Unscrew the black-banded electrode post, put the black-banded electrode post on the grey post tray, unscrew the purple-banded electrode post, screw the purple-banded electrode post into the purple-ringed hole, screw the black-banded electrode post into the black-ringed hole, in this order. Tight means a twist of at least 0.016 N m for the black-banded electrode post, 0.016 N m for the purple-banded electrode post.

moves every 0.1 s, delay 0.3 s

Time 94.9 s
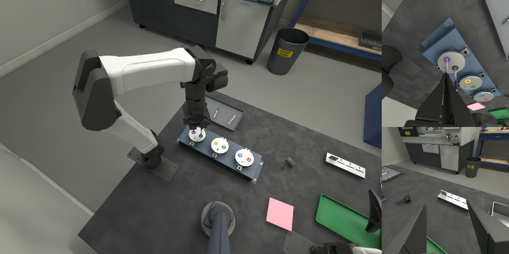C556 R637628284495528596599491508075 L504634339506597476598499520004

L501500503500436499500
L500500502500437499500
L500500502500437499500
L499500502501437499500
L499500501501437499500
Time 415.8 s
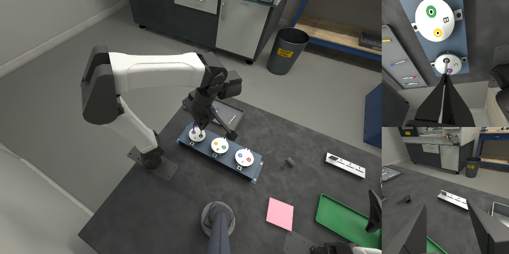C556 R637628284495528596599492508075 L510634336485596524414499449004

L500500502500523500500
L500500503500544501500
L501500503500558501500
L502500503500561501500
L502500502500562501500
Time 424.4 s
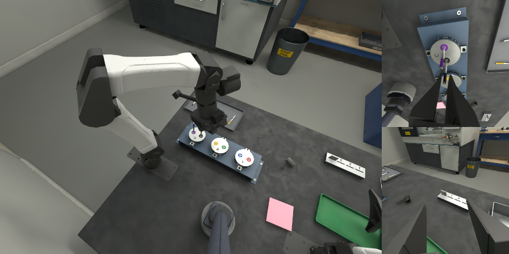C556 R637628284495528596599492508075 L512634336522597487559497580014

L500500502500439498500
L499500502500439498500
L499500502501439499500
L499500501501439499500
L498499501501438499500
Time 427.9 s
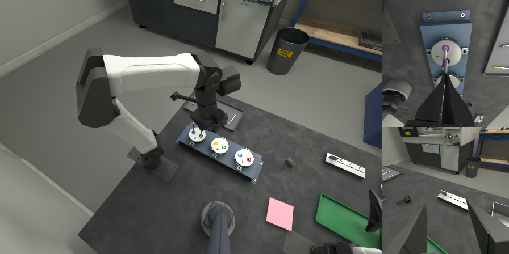C556 R637628284495528596599492508075 L512634336513597480587498549004

L500499497499519500500
hold
hold
L501500499499501500512
hold
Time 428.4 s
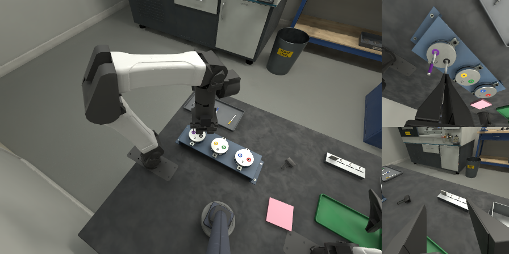C556 R637628284495528596599492508075 L511634335500597476600499497004

hold
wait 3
L500487498501498499500
L500474498503493496540
L500468499508483492540
L499469501513474487540
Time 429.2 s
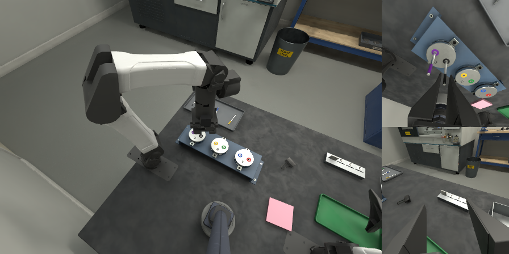C556 R637628284495528596599492508075 L512633335501597476600499497016

L499470502514467483525
L499471502513466480500
L499474501510469480500
L499477501507473482500
L500482501505479485500
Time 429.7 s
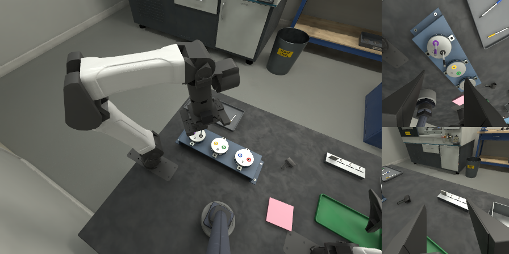C556 R637628284495528596599492508075 L512619335527596500590475535075

L500487501503486488500
L500493501502492493500
hold
hold
hold
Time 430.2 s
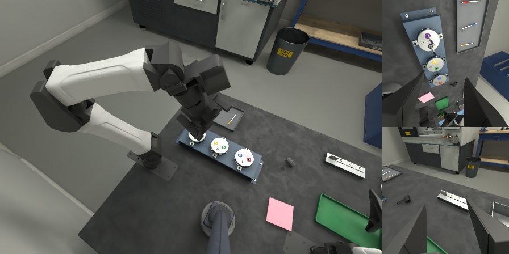C556 R637628284495528596599492508075 L511611336545588518568454556075

hold
hold
hold
hold
hold
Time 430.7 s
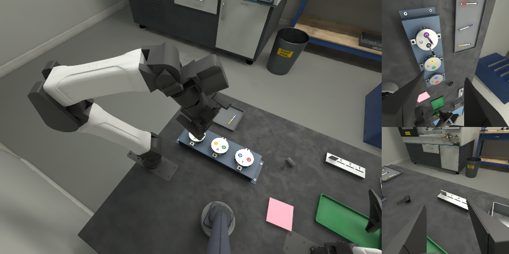C556 R637628284495528596599492508075 L511611336545587518568453557075

hold
hold
hold
hold
hold
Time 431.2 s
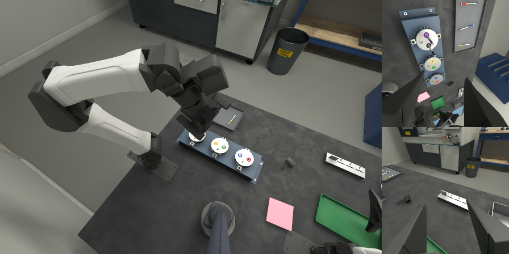C556 R637628284495528596599492508075 L511611336545587518568453557075

done
